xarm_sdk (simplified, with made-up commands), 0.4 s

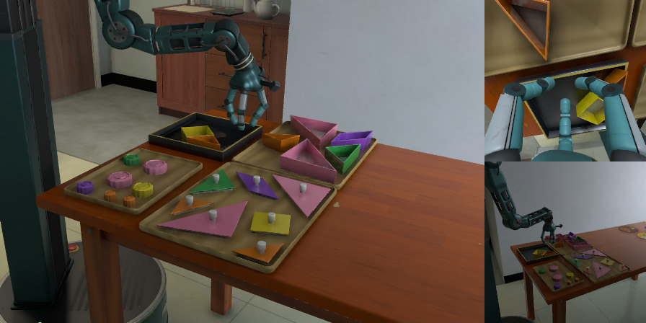R 491 -51 71, -5 -2 -100, -95 -31 6, 39, tips 0 -28 152, 24 14 153, -24 14 153. Base. Camera 387 -1366 530, 7 91 -40, 100 -6 4
arm.set_servo_cartesian([491.4, -51.3, 70.7, 176.7, -0.3, -72.0])
arm.set_gripper_position(225)
arm.move_thumb(0.0, -28.4, 152.2)
arm.move_index(23.8, 13.8, 152.6)
arm.move_middle(-24.0, 13.9, 152.6)
base.move(0.0, 0.0, 0.0)

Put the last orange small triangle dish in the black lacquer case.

arm.set_servo_cartesian([580.6, -58.1, 81.7, 179.6, 0.0, -67.3])
arm.set_gripper_position(228)
arm.move_thumb(0.0, -28.3, 152.2)
arm.move_index(23.7, 14.0, 151.8)
arm.move_middle(-24.5, 13.9, 152.3)
